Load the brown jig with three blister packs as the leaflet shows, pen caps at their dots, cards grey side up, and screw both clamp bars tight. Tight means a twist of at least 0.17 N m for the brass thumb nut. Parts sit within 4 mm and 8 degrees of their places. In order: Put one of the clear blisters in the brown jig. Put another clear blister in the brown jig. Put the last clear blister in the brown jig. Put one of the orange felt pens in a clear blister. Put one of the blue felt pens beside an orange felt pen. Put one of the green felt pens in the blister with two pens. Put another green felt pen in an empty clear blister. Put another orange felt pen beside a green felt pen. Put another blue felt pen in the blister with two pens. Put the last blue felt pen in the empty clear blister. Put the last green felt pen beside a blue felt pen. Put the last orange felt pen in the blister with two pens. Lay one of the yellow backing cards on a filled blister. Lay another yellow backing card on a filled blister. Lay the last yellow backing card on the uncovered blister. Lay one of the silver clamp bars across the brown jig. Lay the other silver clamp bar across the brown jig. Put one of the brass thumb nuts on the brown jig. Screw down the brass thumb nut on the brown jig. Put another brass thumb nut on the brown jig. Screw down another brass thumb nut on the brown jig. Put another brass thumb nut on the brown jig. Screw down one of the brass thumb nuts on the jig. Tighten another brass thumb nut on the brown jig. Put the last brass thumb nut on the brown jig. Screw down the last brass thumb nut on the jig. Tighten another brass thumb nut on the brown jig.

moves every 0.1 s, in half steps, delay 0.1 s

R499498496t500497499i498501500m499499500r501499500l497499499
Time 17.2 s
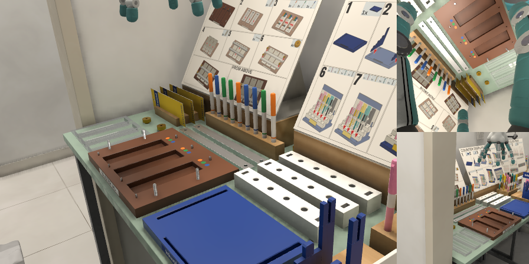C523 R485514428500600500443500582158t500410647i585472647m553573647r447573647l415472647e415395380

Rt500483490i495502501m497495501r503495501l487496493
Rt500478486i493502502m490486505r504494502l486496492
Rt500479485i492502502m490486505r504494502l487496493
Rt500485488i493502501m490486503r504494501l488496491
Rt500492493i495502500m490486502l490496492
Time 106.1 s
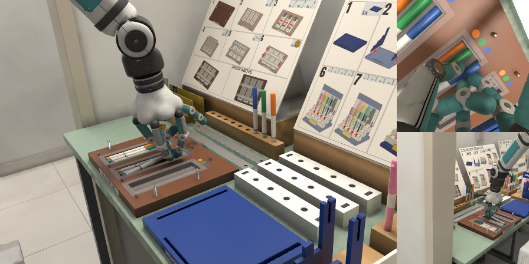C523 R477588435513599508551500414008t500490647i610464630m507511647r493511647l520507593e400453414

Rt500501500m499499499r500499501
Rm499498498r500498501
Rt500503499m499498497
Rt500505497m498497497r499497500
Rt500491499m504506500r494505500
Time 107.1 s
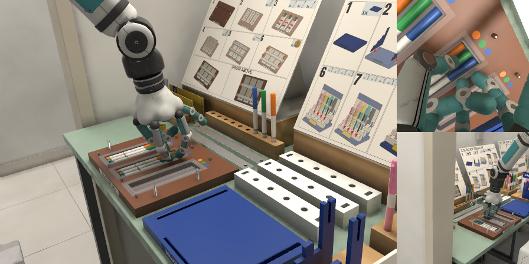C523 R477588435513599508551500414024t500477647i610464630m512516647r490513646l520507593e400453415

Rt500501501r495511505
Rt500501500m499499500r498508504
Rr500503503
Rr502500502
Rr502497501
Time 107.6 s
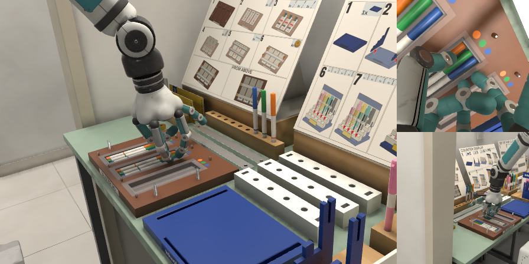C523 R476588435513599507551500414029t500473648i610464630m512516648r489517647l520507593e399453415

Rr501497501
Rr498497501
Rr495500502
R500492500503502493500r492502502
R502464500507506476500r490504501
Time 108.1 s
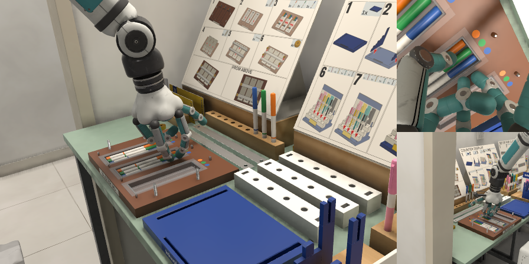C523 R477588435514599508551500414025t500473648i610464630m512516648r492512647l520507593e399453414

R509442504510510459500r494504500
R522444510514512448500t500501500r500503499
R541460518517514443500t500502499m500500499r503501499
R555472521518514441500r503500499
R562478524520514441500r502500499
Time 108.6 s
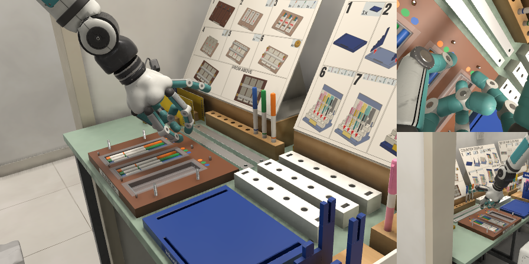C523 R485576438554583514539491408028t500475647i610464630m511516647r486517647l520507593e386448412

R565482527522514440500
R567480527522512440500
R569482527524510440500
R569484527524508440500
R568488525524508440500
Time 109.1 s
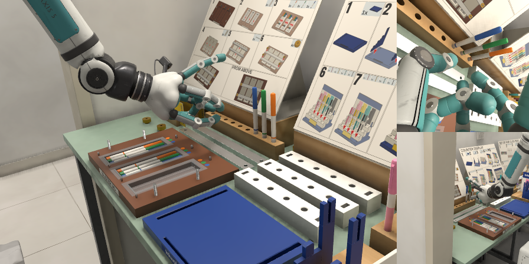C523 R504570446590540519523493403027t500475647i610464630m511516647r488516647l520507593e399453418

R568492521522506447500
R564498515517504462500
R557502511510502478500
R544502507
R529500504501500496500
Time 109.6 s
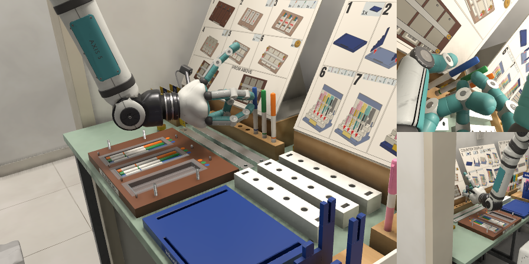C523 R521568450598504518518500402027t500475647i610464630m511516647r488516647l520507593e421470426

hold
R502500500
hold
hold
Rt500510501m496494500r504494500
hold
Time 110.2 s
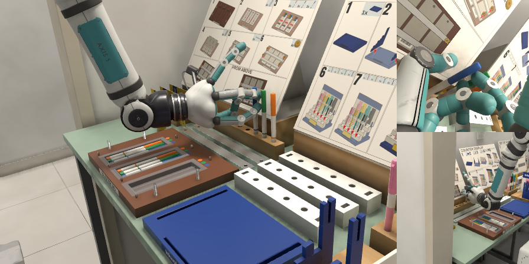C523 R523568451598503518518500402027t500476647i610464630m511516647r488516647l520507593e424472426

Rt500510501r504494500
Rt500508499
hold
Rt500505498m499499500r501499500
Rt500507497m499498500r502497499
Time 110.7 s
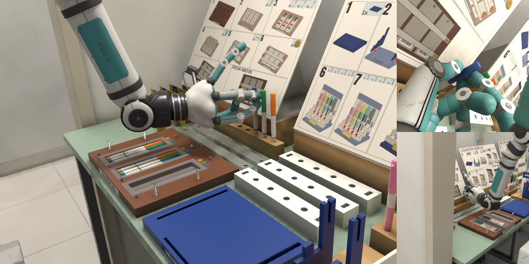C523 R524568451598503518518500402011t500488648i610464630m508511647r492511647l520507593e424472426

Rt500508496m498496499r503496498
Rt500509495m498494498r504494496
Rt500509495m497492496r505492495
Rt500509494m497491494r504491494
Rm498491495r504490494
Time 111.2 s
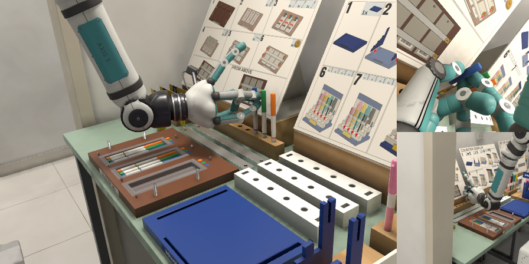C523 R524568451598503518518500402009t500490647i610464630m507511648r493511647l520507593e424472426

R498494498
R498478498
R500460498
R500446498
R493444495499500504500
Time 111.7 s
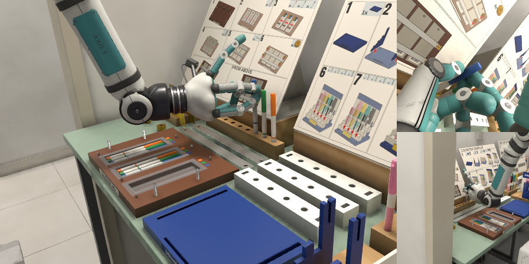C523 R524562451598503518518500402008t500489646i610464630m508510647r493510647l520507593e421469426

R467454478491500518500
R439470460482498532500
R422480449476496542500
R422488447473496548500
R428504447474494552500
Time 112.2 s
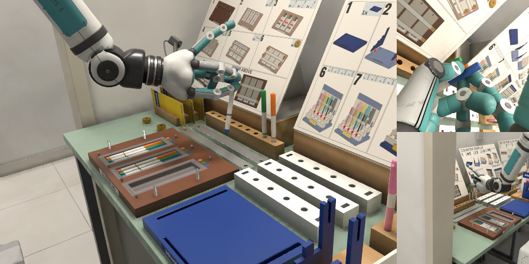C523 R510554443594530517521491403008t500489646i610464630m508510647r493510647l520507593e400453417

R438520445474494554500
R450536447476494554500
R459546451477492556500
R468552454479490557500
R470552455483490559500
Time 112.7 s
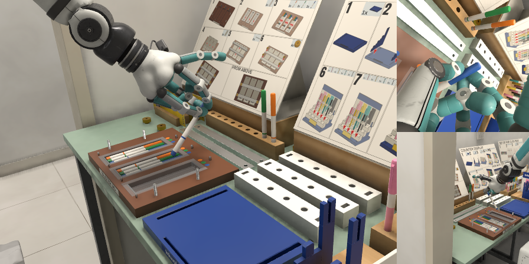C523 R495564429567574511534483408008t500489646i610464630m508510647r493510647l520507593e381446409

R473554457485490558500
R475554460487490558500
R483554469489488555500
R490554480492488551500
R496544491497492533500
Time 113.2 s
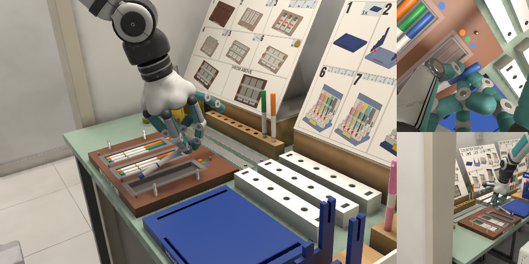C523 R487579420520598506550495413008t500489646i610464630m508510647r493510647l520507593e395451409

R497530496499498515500
R498514498
R498504498
hold
hold
R498506498505502493500
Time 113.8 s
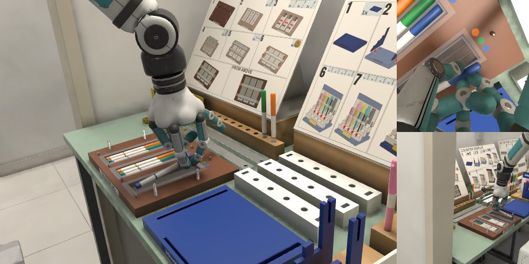C523 R486585419509599506552500414008t500489646i610464630m508510647r493510647l520507593e405455409

R498514498508504488500
R497516496506504491500
R498512498
hold
hold
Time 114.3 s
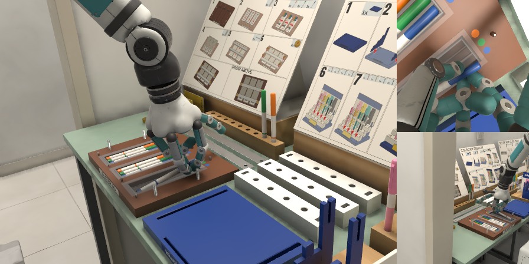C523 R486588419515598509550500413008t500489646i610464630m508510647r493510646l520507593e404455409

Rt500492500m504506500r496506500
Rt500490499
Rt500490499r496506500
Rt500489500m503505501r495506500
Rt500495501m501501501r495505500
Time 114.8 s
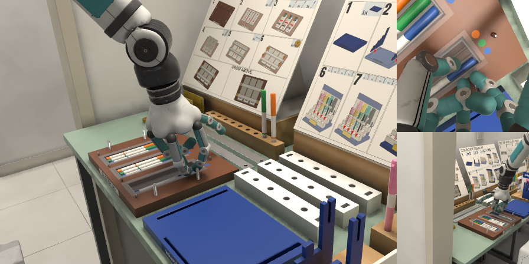C523 R486588419515598509550500413021t500480646i610464630m511515647r491514645l520507593e405455409

Rt500499501r494506501
Rm499499500r495506502
Rr497504503
Rr501500502
Rm500499500r505495500
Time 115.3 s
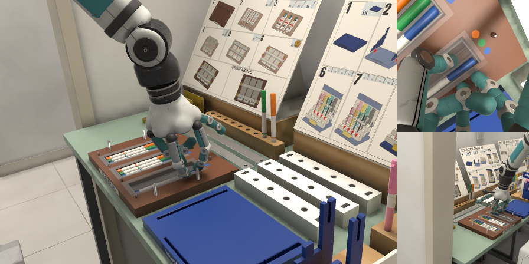C523 R486588419515598509550500413029t500476646i610464630m512516647r486519645l520507593e404455409

Rr505495500
Rr505495500
Rr503496500
Rr500499501
R500484500502504489500r496503501
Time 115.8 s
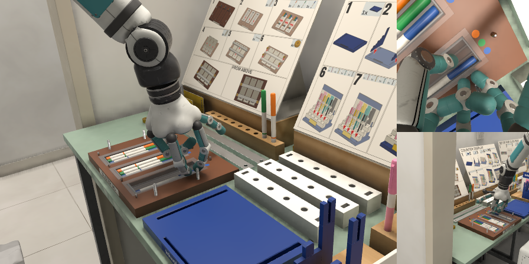C523 R486588419515598509550500413023t500477647i610464630m512515647r492513646l520507593e404455409

R503456504503510473500r493505500
R509440512503514456500r494505501
R519446525505514446500t500499500m500501499r498502500
R529464531507514445500r501500500
R532480528507512456500
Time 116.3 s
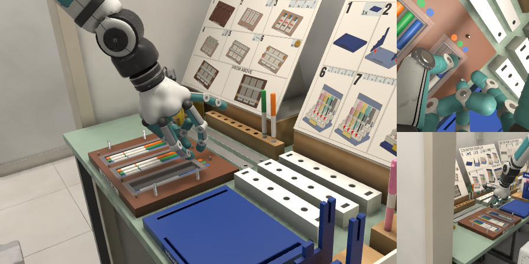C523 R490578422543590509541489409027t500476647i610464630m512515647r486517647l520507593e392449409

R530486526509508463500
R531488530509506463500
R539484539515508454500
R548484543519510445500
R552482546523508442500
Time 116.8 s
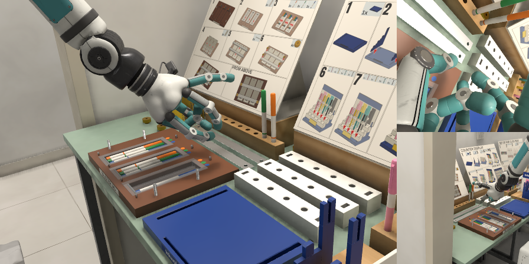C523 R500573430575565510526484405027t500476647i610464630m512516646r488517646l520507593e394450412

R554482546527506441500
R558484541529504441500
R558490535527504443500
R560496524520504457500
R558500515513502473500
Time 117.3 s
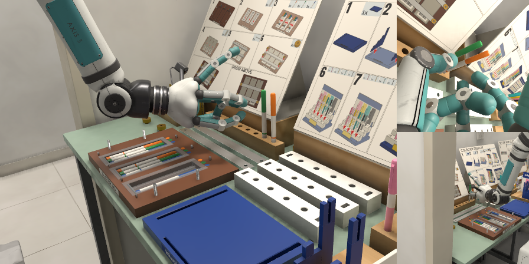C523 R516568442598516514515496401027t500476647i610464630m512516646r488517646l520507593e416464422

R548500506
R533500503
R516498501
hold
hold
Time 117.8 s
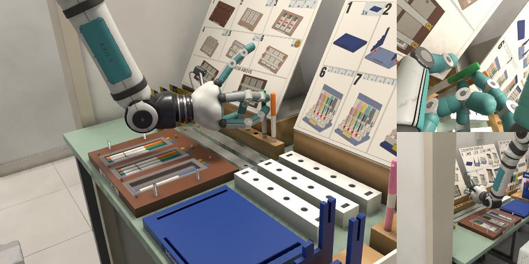C523 R527567444599504514514500401027t500476647i610464630m512516646r488517646l520507593e425472424

hold
Rt500510501m496494500r504494500
hold
Rt500510501m496494500r504494500
Rt500507499
Rt500505499m499499500
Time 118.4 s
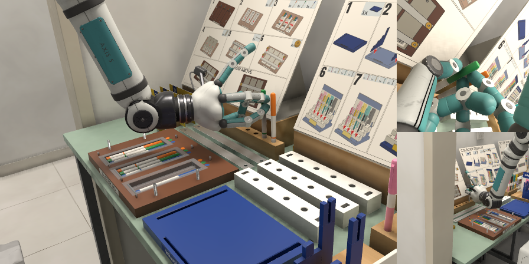C523 R527568444599504514514500401013t500485648i610464630m508511647r491512647l520507593e425472424

Rt500506498m498499500r501499500
Rt500508497m498498499r502498500
Rt500509496m497496498r503496499
Rt500509495m497494496r503494498
Rt500509494m497492495r504492496
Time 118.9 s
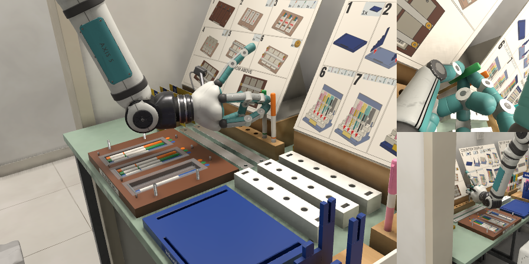C523 R527568444599504514514500401010t500490647i610464630m507512648r492512648l520507593e425472424

Rm497491495r504490494
hold
R500496498
R500480498
R498460498
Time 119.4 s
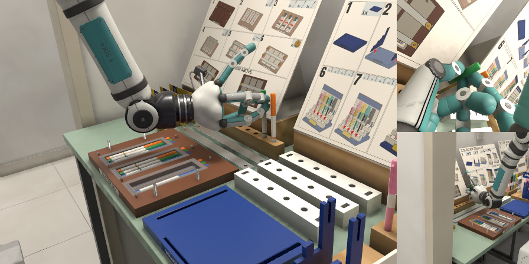C523 R527567444599504514514500401008t500490647i610464630m508511647r493511647l520507593e425472424

R498446498
R493442495498500502500
R467454480493498516500
R439472460485498534500
R422482449479498545500
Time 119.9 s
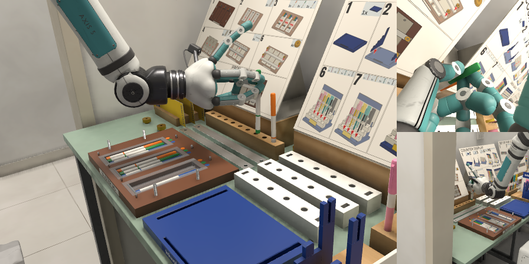C523 R523555442598512514514497401008t500489647i610464630m508511647r493511647l520507593e413462420

R420488451478496550500
R423502455476494554500
R428520460477492556500
R438536466479490557500
R449548472481488557500
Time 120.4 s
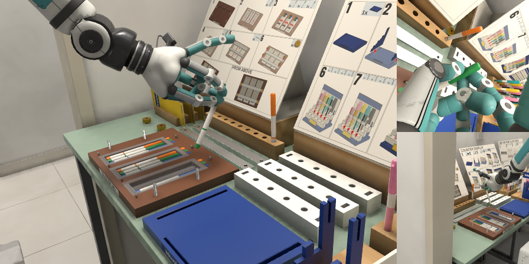C523 R502558430581558511524486404008t500489647i610464630m508511647r493511647l520507593e385447410

R456552474482486559500
R459554478483486559500
R461552479485486558500
R465554479487486558500
R474554485489486555500
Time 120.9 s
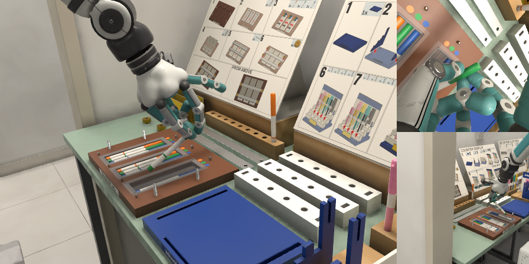C523 R489573424539592508543489410008t500489647i610464630m508511647r493511647l520507593e387448409

R486554491490486551500
R493546495495490534500
R497532496499496515500
R498514498499500504500
hold
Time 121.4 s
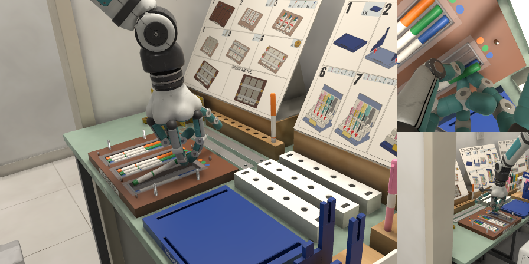C523 R485585422508600505552500415008t500489647i610464630m508511647r493511647l520507593e404455410

hold
hold
R498508498
R498516498500500502500
R498518498
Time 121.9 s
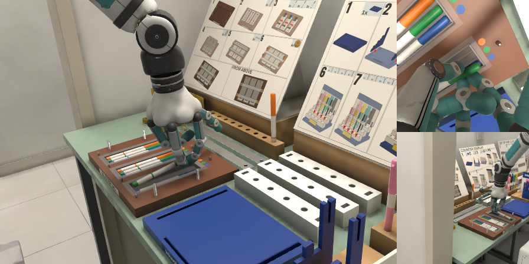C523 R485586422508600504552500415008t500489647i610464630m508511647r493511647l520507593e405455411

R500512500
hold
hold
R498498498
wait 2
Rt500492500m504506501r496506501
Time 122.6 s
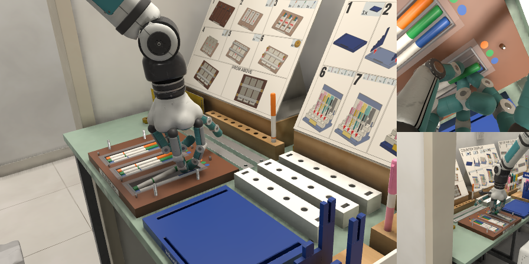C523 R485589422507600504552500415008t500489647i610464630m508511647r493511647l520507593e407456411

Rt500490499m504506500r496506500
Rt500490499m504506500r496506500
Rt500490499m504505500r496505500
Rt500492500m501501500r498503500
Rt500496501r499501501
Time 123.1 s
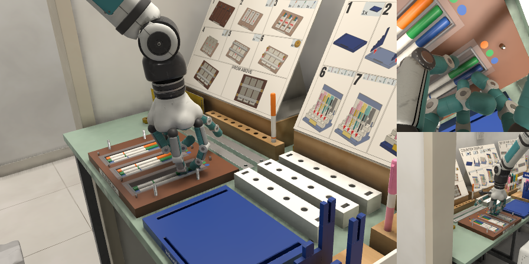C523 R485589422507600504552500415027t500477645i610464630m512517647r489517647l520507593e407456411

Rt500500501r500499501
Rr501498501
R500500498t500502501r501497501
Rt500502501
hold
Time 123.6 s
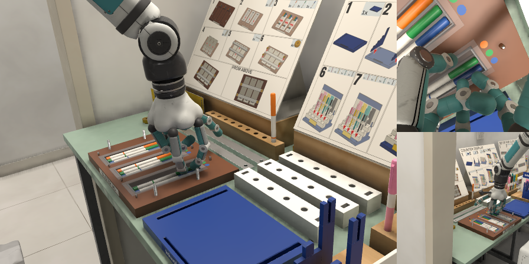C523 R485589422507600504552500415026t500476647i610464630m512517647r489514648l520507593e407456411

Rt500501500r500501500
Rt500499499r500503499
Rt500498499r497507500
Rt500496498r499502499
Rt500496499
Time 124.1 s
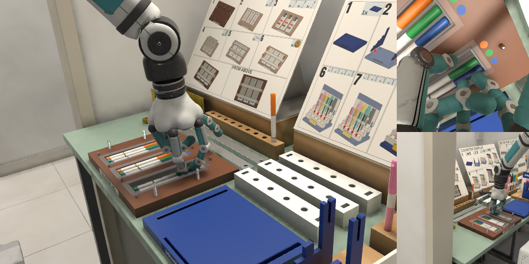C523 R485589422507600504552500415027t500476646i610464630m512517647r489517647l520507593e407456411

R498494500499502496500t500498500r499499501
R500468500502506481500t500501501r499498501
R505446503505510464500r500499501
R514444507509514453500t500502501r500500499
R525458513511514447500
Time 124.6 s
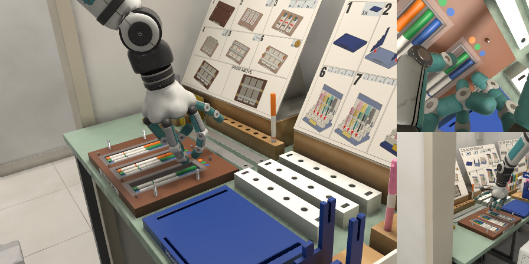C523 R486581423525597506547493412028t500474646i610464630m512517647r488516648l520507593e399452410

R539470519513516444500
R547478521515516444500
R552482526517514445500
R554484526517514445500
R557484527519512445500
